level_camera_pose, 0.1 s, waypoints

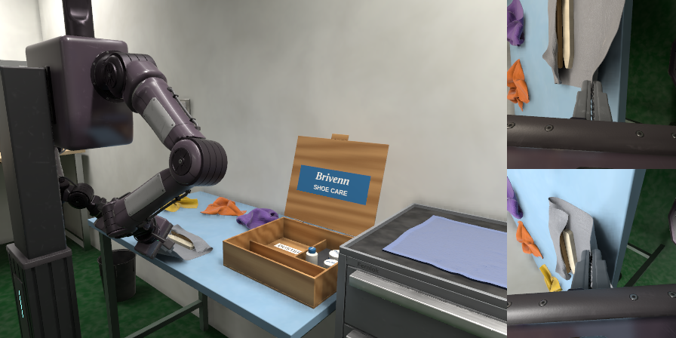R -262 467 1027, 23 68 70, -43 71 -55, 2. L -413 466 1170, 69 68 27, -53 72 -46, 2. Base. Camera 523, 0 21 98, 100 0 0
R434617507523568570457571445002 L397616542569568527447572454002 B500500500

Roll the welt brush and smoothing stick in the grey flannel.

R436614508521571567451567444000 L398614544566571525447567448000 B501500500
